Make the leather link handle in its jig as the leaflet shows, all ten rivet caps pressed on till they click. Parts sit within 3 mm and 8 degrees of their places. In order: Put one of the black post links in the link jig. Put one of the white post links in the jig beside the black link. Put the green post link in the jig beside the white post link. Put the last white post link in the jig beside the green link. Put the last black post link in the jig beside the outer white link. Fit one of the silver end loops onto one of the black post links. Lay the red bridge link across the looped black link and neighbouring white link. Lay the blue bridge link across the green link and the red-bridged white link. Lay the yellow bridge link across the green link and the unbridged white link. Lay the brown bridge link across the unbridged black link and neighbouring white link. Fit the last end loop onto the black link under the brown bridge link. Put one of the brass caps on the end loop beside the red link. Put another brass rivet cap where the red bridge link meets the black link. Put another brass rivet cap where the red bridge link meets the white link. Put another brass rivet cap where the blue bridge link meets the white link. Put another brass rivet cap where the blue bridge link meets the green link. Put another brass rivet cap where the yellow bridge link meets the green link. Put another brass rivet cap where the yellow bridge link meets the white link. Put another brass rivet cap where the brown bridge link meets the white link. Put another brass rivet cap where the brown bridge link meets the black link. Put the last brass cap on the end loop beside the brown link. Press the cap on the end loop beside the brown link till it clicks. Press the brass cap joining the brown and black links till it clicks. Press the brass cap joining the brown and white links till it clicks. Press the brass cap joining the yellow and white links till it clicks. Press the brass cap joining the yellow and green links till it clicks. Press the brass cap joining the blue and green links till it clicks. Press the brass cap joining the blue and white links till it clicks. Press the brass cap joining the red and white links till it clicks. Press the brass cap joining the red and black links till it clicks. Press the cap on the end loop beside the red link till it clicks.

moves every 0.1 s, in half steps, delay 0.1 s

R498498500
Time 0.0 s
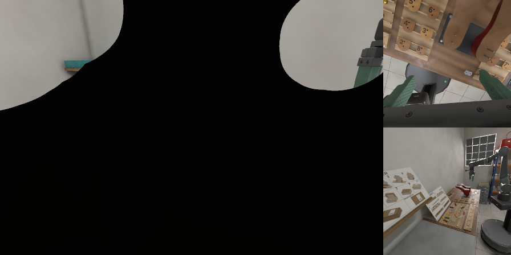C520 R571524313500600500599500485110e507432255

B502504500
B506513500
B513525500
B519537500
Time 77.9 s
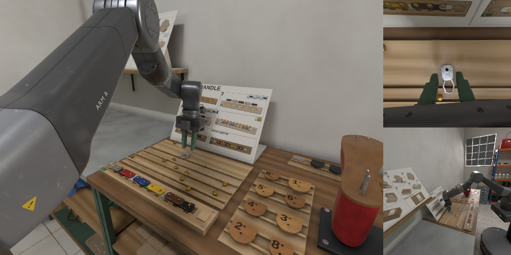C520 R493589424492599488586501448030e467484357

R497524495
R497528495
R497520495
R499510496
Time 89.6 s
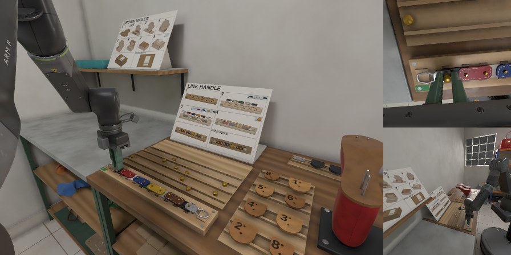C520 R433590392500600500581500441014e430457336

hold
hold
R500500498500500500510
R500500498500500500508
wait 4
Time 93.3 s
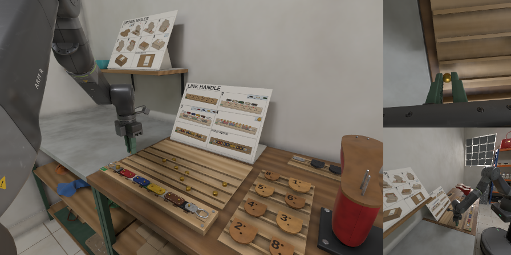C520 R437589418500600500581500441014e433471349

R508472417
R507490411
R507500409
R507504411
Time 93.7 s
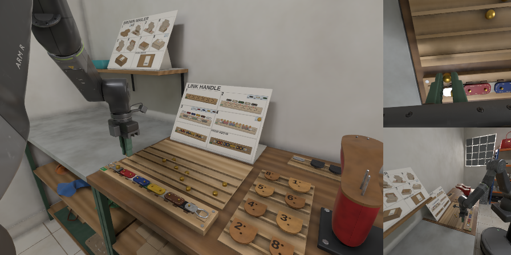C520 R438584399500600500581500441014e434457336

R506510425
R505514444
R503510470
hold
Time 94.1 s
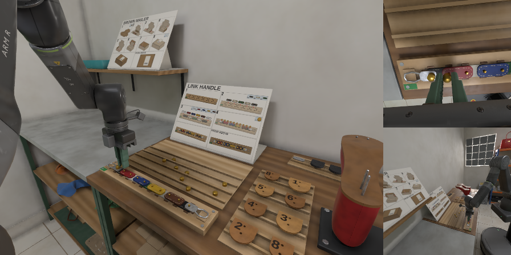C520 R440587387500600500581500441014e434453332

R501498496
hold
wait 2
R500508500
R500518500
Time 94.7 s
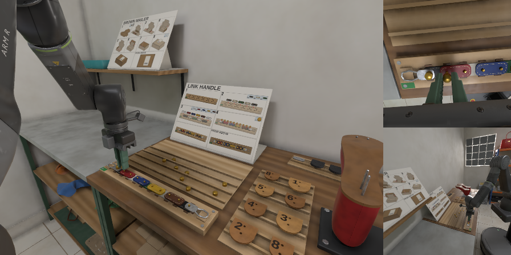C520 R440587386500600500581500441014e434453332

R500518500
R500510498
hold
R500504498
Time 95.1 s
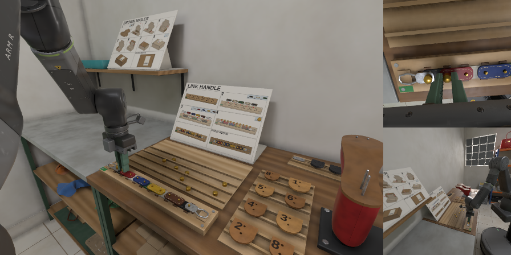C520 R440590386500600500581500441014e434455334

hold
hold
R500500498500500500510
R500500498500500500508
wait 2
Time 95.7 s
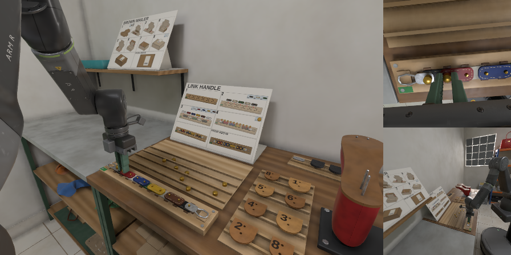C520 R439590387500600500581500441017e434455334

hold
hold
hold
hold
R500472498
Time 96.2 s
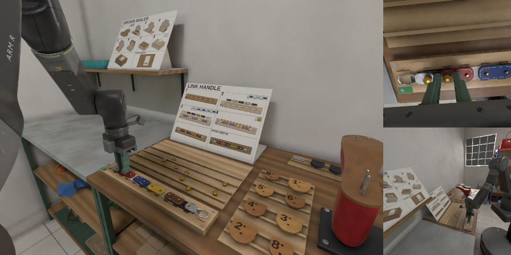C520 R439590387500600500581500441022e434455334

R508452502500500500503
R536462523
R565490546
R580502560
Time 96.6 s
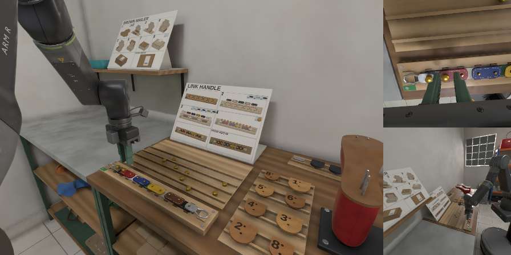C520 R446584392500600500581500441022e438454333

R580502560
R579504558
R576512553
R563524544
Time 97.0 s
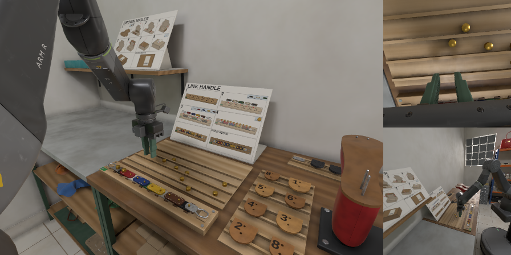C520 R463585405500600500581500441025e447461342

R546528532
R524518518
hold
hold
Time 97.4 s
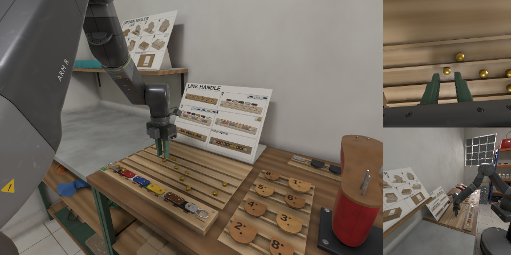C520 R469590410500600499581500441025e451466346

R499498498
R499504498
R499522498
R499536498
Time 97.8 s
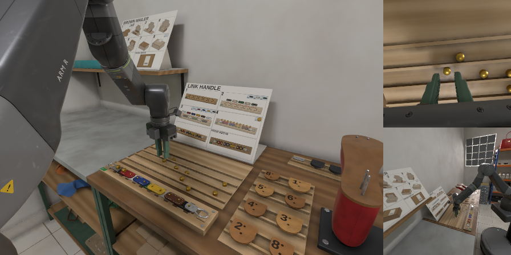C520 R469591410500600500581500441025e451467347

R500528498
R500510498
hold
R500498498502500500483
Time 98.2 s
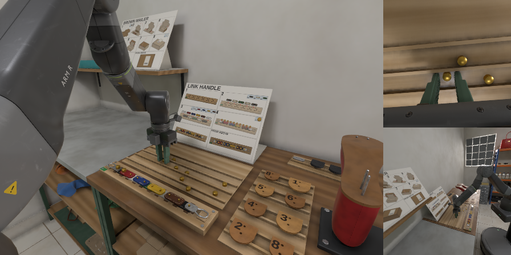C520 R469595410500600500581500441025e451469349

hold
R500498498500500500500
hold
hold
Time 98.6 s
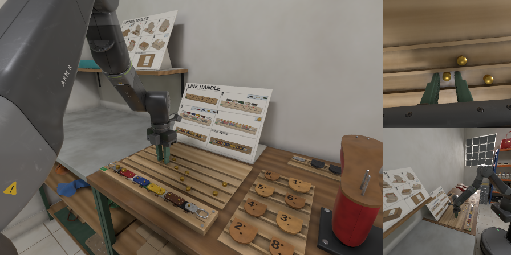C520 R469595410500600500581500441015e451469349

hold
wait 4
R499474498
R496450493
R476444470
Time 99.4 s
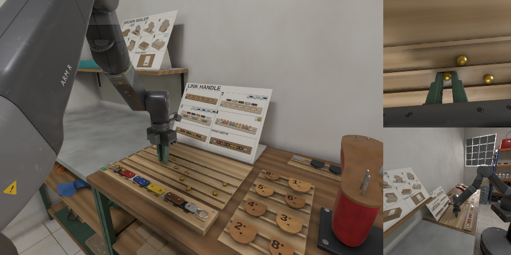C520 R469594410500600500581500441014e451468348

R454454444
R441472428
R438488423
R436500423
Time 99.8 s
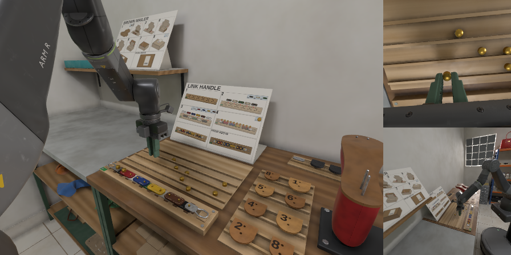C520 R459584398500600500581500441014e444456336

R438504425
R448510436
R461516449
R480512473
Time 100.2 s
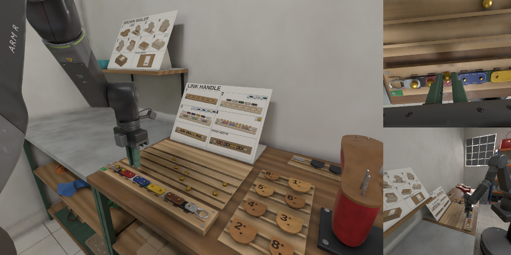C520 R447586383500600500581500441014e438451330

R494504490
hold
R500498498
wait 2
R502506499
